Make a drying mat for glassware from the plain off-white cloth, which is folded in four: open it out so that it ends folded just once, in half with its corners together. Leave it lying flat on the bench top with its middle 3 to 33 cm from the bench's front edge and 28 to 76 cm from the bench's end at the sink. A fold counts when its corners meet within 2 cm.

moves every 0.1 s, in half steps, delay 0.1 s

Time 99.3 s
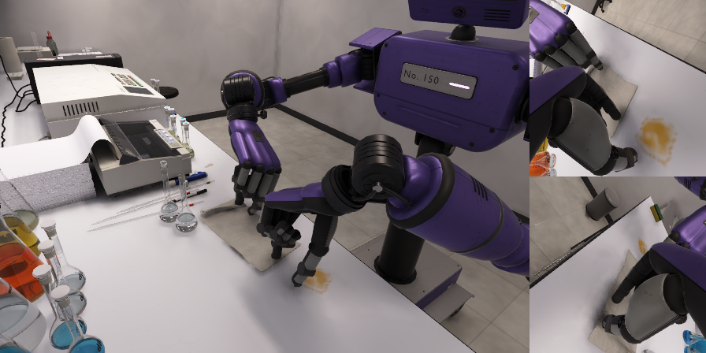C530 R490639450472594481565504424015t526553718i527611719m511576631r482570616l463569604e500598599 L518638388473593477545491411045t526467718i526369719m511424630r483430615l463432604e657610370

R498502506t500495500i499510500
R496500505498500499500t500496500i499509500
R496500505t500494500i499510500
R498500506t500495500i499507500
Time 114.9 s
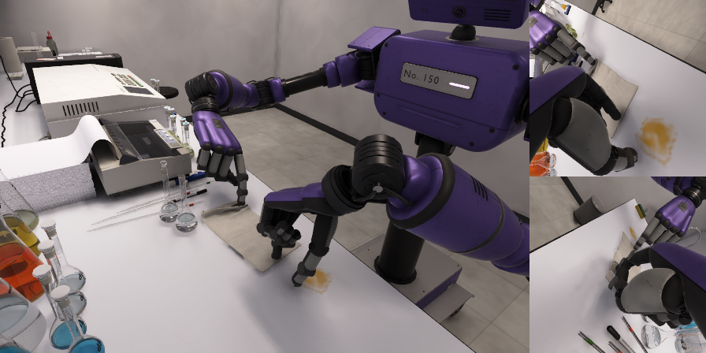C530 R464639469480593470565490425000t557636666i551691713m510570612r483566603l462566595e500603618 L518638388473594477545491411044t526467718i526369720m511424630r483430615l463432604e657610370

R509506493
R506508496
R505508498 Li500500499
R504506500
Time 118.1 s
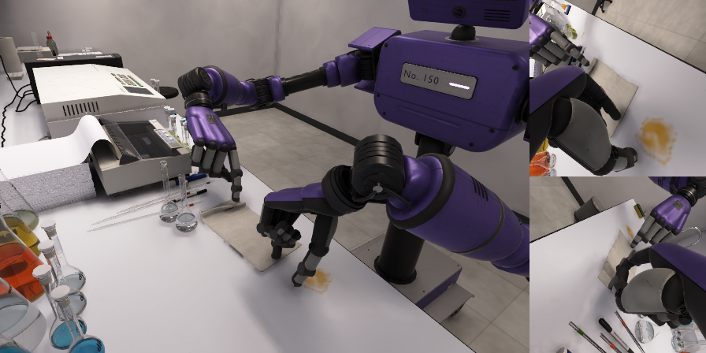C530 R460636468481594471566490425000t557636666i550692712m510570612r483566603l462566595e499600615 L518638388473594477545491411044t526467718i526369720m511424630r483430615l463432604e657610370

R518518477
R508520492
R500512504 Li501500499
R495502513
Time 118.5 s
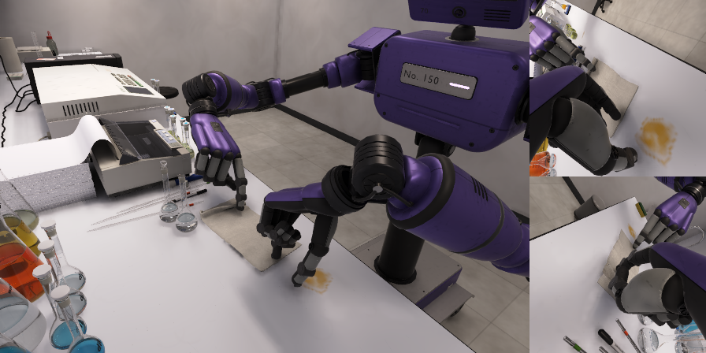C530 R463640464480594471566491425000t557636666i550692712m510570612r483566603l462566595e500602611 L518638388473594477545491411044t526467718i526369719m511424630r483430615l463432604e657610370

R491496516
R491496516 L504498502
R490498513e500494485 Li500500501
R489498515
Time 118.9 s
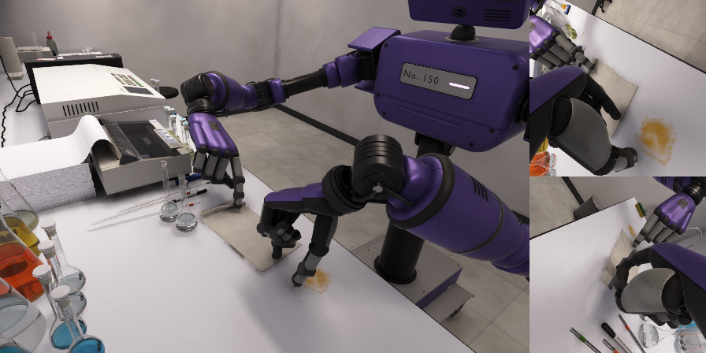C530 R461640466481593470566490425000t557636666i550692712m510570612r483566603l462566595e500603613 L518638388473594477545491411044t526467718i527369719m511424630r483430615l463432604e657610370

R489498515
R489500515
R489500515
R491498516 Li499500500
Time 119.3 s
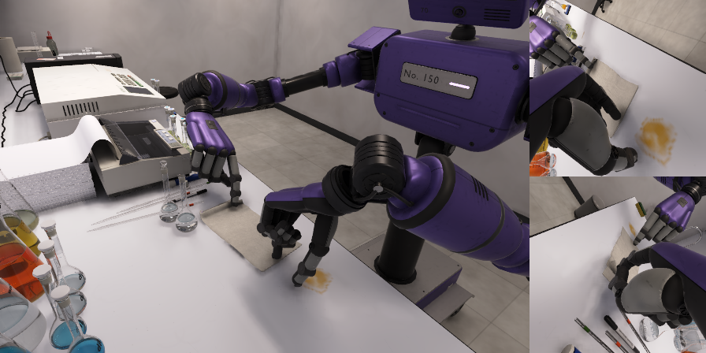C530 R458640469480593470566490425000t557636666i550692712m510570612r483566603l462566595e500602615 L518638388473594477545491411044t526467718i527369719m511424630r483430615l463432604e657610370

R492498514
R493498510
hold
R502498501
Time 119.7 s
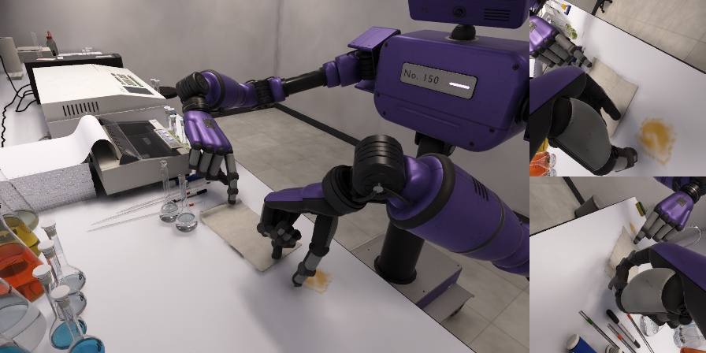C530 R456640472481593470566490425000t557636666i550692712m510570612r483566603l462566595e500602617 L518638388473594477545491411044t526467718i526369719m511424630r483430615l463432604e657610370

hold
hold
R501490509500502500500
R499482517
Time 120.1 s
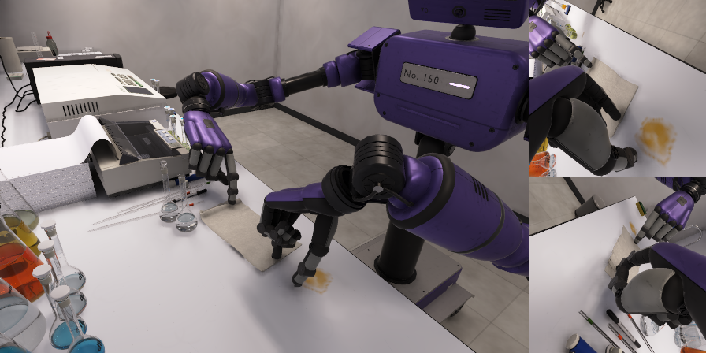C530 R456640472481594470566490425000t557636666i550692712m510570612r483566603l462566595e500601617 L518638388473594477545491411044t526467718i526369719m511424630r483430615l463432604e657610370

R495484526 Li501500500
R493494532
R495510526
R500516515
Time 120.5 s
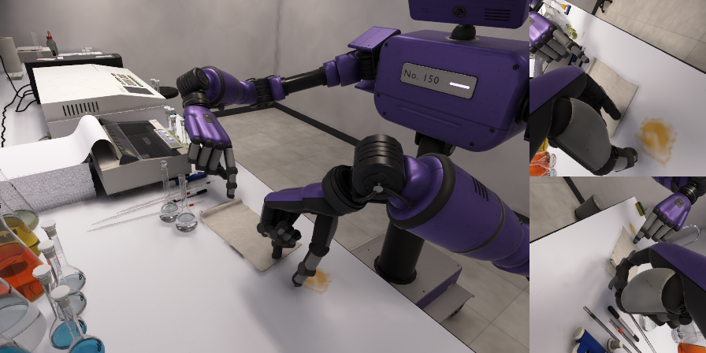C530 R455638477480593470565490425000t557636666i550692712m510570612r483566603l462566595e500601621 L518638388473594477545491411044t526467718i527369719m511424630r483430615l463432604e657610370

R508514501
R512502492
R514496488
R512492488
